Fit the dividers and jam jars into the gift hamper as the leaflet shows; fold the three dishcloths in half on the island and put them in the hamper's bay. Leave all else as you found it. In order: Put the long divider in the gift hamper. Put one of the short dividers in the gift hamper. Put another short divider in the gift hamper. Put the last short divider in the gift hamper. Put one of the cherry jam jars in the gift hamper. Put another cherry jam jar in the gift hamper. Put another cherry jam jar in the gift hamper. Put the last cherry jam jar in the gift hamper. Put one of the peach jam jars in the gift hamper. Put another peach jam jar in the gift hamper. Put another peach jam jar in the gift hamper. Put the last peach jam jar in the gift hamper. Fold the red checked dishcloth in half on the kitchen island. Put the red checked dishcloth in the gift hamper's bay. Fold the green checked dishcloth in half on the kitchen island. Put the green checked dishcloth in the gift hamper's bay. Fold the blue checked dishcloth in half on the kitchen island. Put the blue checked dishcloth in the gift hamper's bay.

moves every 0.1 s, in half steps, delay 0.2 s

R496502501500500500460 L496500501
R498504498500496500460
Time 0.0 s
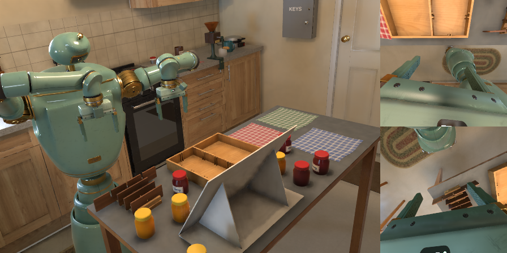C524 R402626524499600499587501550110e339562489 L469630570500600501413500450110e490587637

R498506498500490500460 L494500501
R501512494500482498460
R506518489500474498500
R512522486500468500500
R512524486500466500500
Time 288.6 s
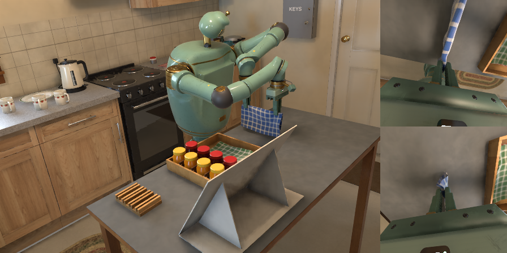C524 R585647591500600499428500431009e522610561 L556648623500600500428500431009e606567668

hold
hold
R503504504 L500502502
R505508505 L503508506
R507514509 L507516509
R510520511 L510520511
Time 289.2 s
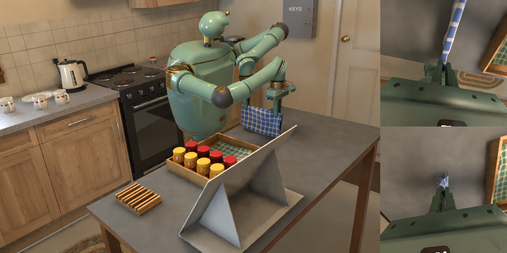C524 R586648592500600499428500431009e522611561 L556649624500600500428500431009e606567668

R510524513 L512522512
R512522512 L512522512e519524507
R512522512 L512522514e520522509
R512522514 L512522514e515518508
R512520514 L514520514e514512510
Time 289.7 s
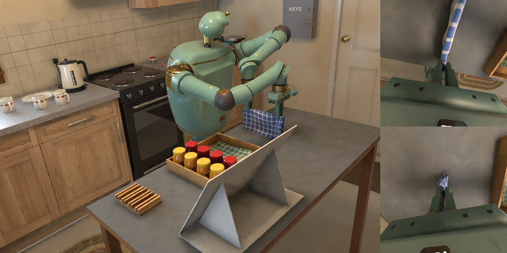C524 R589655595500600499428500431009e525616564 L560656627500600500428500431009e610572670

R514520514 L514520514e511512508
R515520516e513522520 L515520516
R515518516 L515520516
R515518516 L515520516
R515518516 L515518516
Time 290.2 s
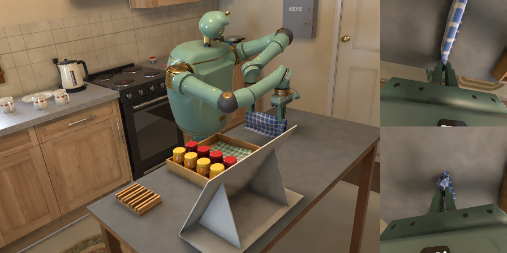C524 R593660598500600499428500431009e528621569 L564661630500600500428500431009e613576673

R515520516 L517518516
R515518518 L517518516
R515518516 L515518516
R515518516 L515518518
R515518516 L517518516
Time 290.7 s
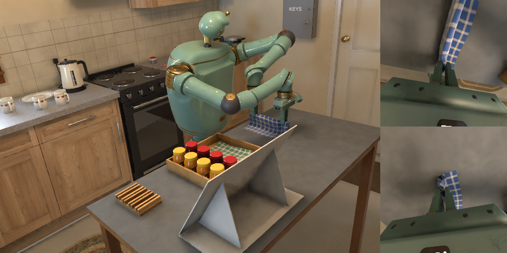C524 R597665602500600499428500431009e531624574 L567666634500600500428500431009e617579676

R517516516 L517516516
R517516516 L515518518
R517518518 L515518518
R515518518 L517516516
R515516518 L517516516
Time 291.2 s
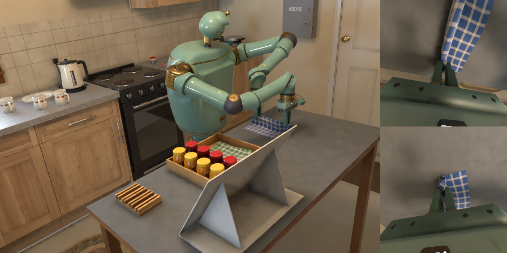C524 R601670606500600499428500431009e535626580 L572671638500600500428500431009e621583681

R517516518 L517516518
R517516518 L515516518
R517514518 L517516518
R517514518 L517514518
R517512518 L517512518
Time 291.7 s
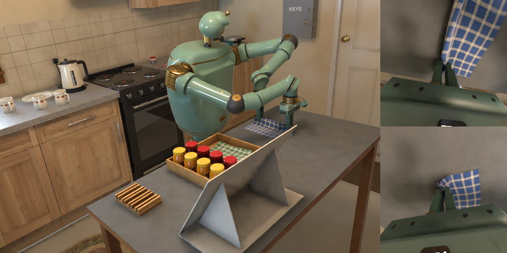C524 R606674611500600499428500431009e538628586 L576675643500600500428500431009e624586686

R517510518 L517510518
R512506514 L515508516
R510504511 L510504511
L505502505
hold
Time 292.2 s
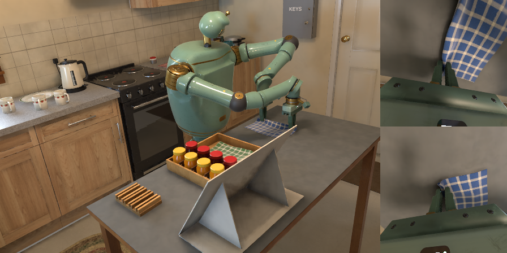C524 R610677615500600499428500431009e541628592 L581678647500600500428500431009e626588691

hold
hold
R498496502500500500531 L498496500500500500531
R500492500 L498492500
R500490500 L498490500
R498490500 L500490500
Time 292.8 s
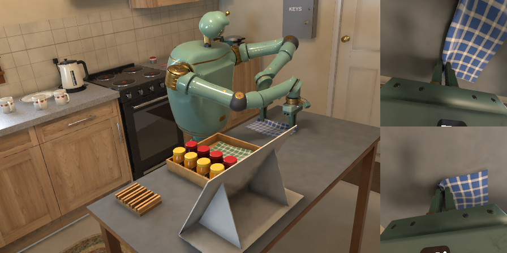C524 R610677615500600499428500431036e541628592 L581678647500600500428500431026e626588692

R498488502 L500488500
R500486500 L500486500
R500486500 L498488500
R498490500 L498490500
R498492502 L498492500
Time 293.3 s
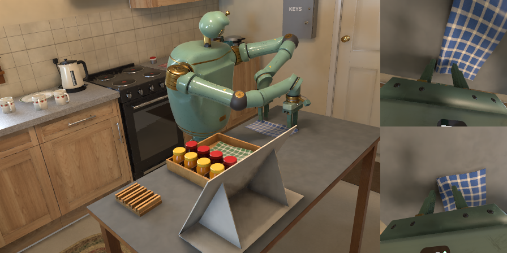C524 R610673615500600499428500431040e542626592 L581674647500600500428500431040e626585692

hold
hold
hold
R498502502 L502502502
R497506507500502500500 L503506504502500500500
R496510513 L505512505
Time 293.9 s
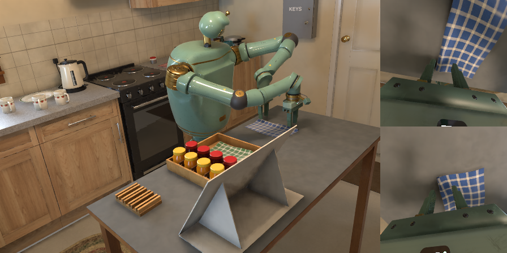C524 R610673615500600499428500431040e542626592 L581674647500600500428500431040e626585693

R494514515502502502500 L505518507
R494520513 L505520505
R495522507 L503520504
R496518503 L500516500
R498512500 L498510500
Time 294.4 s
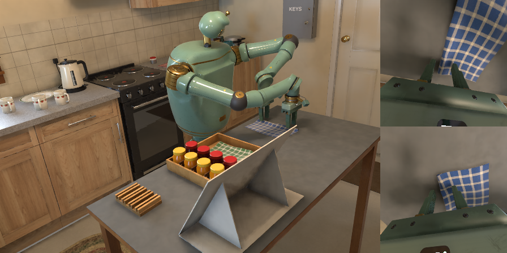C524 R609677618500600501427500432040e541628593 L582678648500600501428500431040e626588693

R500506502 L498504500
R500502502
L500500500
hold
hold
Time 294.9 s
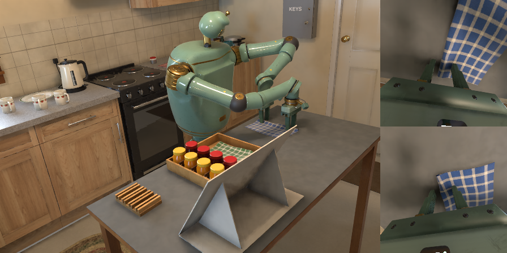C524 R609679618500600500427500432040e541629594 L582680648500600501428500431040e627589692

R498500500 L498500500
R498502500 L498502500
R498504500
R500504500 L500502502
R500504500 L500504502
hold
R498502500 L498502500
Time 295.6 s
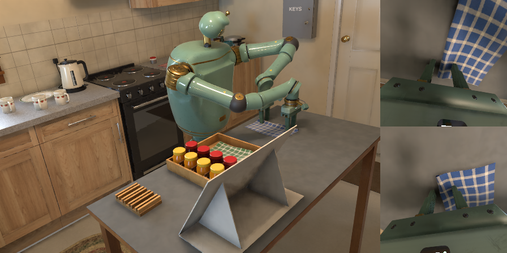C524 R609680618500600500427500432040e541630594 L582681648500600500428500431040e627590692

R498504500 L498504500
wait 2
R500504502500500500494 L500502500500500500494
hold
R500502502502500500494 L500502502502500500494
L500502502
